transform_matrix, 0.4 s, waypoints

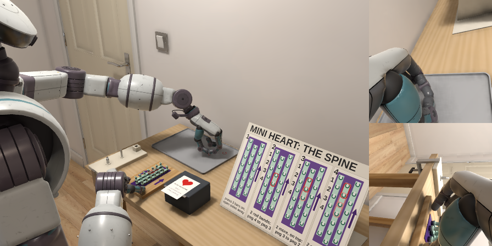R 463 191 29, 76 21 -62, -21 98 7, 43, tips 13 15 151, 21 103 153, 8 55 93. L 825 209 24, -7 -9 -99, -66 75 -3, 0, tips 24 -48 133, 28 -63 135, 9 -54 90. Camera 20 -893 832, 48 76 -44, 83 -55 -5
right matrix: -0.616 -0.210 0.759 0.463 -0.079 0.975 0.206 0.191 -0.784 0.067 -0.618 0.029; gripper: 0.043; thumb: 0.013 0.015 0.151; index: 0.021 0.103 0.153; middle: 0.008 0.055 0.093
left matrix: -0.751 -0.656 -0.069 0.825 -0.650 0.754 -0.095 0.209 0.115 -0.026 -0.993 0.024; gripper: 0.000; thumb: 0.024 -0.048 0.133; index: 0.028 -0.063 0.135; middle: 0.009 -0.054 0.090

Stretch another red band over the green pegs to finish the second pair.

right matrix: -0.635 -0.206 0.745 0.464 -0.096 0.977 0.189 0.190 -0.767 0.049 -0.640 0.014; gripper: 0.041; thumb: 0.026 0.016 0.153; index: 0.027 0.099 0.154; middle: 0.009 0.055 0.093
left matrix: -0.752 -0.655 -0.082 0.827 -0.648 0.756 -0.092 0.209 0.122 -0.016 -0.992 0.012; thumb: 0.026 -0.061 0.125; index: 0.031 -0.052 0.127; middle: 0.009 -0.054 0.086
